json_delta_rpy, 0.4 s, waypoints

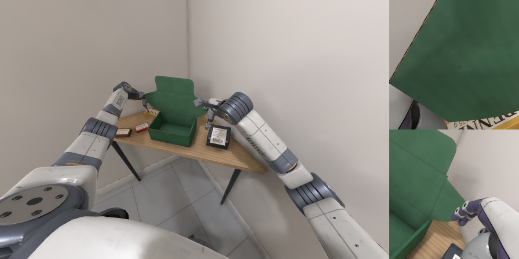R 558 146 219, 13 32 -94, 92 33 23, 84, tips 15 -3 124, 23 96 125, 7 96 125, -10 40 66, -22 39 59. L 696 575 76, 14 -11 -98, -99 3 -14, 75, tips 15 -3 124, 23 -93 126, 6 -93 126, -10 -40 66, -21 -39 60. Base. Head 22 45. Camera 125 30 590, 65 26 -71, 37 -93 0

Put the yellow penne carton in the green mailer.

{"right": {"position": {"x": 0.2, "y": 0.0, "z": -0.1}, "thumb": {"thumb_x": 0.1, "thumb_y": -0.2, "thumb_z": 0.0}, "index": {"index_x": -0.2, "index_y": 0.2, "index_z": -0.2}, "middle": {"middle_x": 0.0, "middle_y": 0.2, "middle_z": 0.0}, "ring": {"ring_x": 0.0, "ring_y": 0.0, "ring_z": 0.1}, "little": {"little_x": 0.2, "little_y": 0.0, "little_z": 0.0}}, "left": {"position": {"x": -0.3, "y": -5.1, "z": -49.1}, "rotation": {"roll": 0.0, "pitch": 0.0, "yaw": 0.5}, "grip": 0.65, "thumb": {"thumb_x": 0.0, "thumb_y": -7.1, "thumb_z": 0.0}, "index": {"index_x": 0.0, "index_y": 5.8, "index_z": 0.0}, "middle": {"middle_x": 0.0, "middle_y": 7.9, "middle_z": 0.0}, "ring": {"ring_x": -0.1, "ring_y": -0.1, "ring_z": -0.3}, "little": {"little_x": 0.4, "little_y": -0.1, "little_z": -0.1}}, "base": {"forward": 0.0, "left": -0.1, "turn_left": 0.0}}
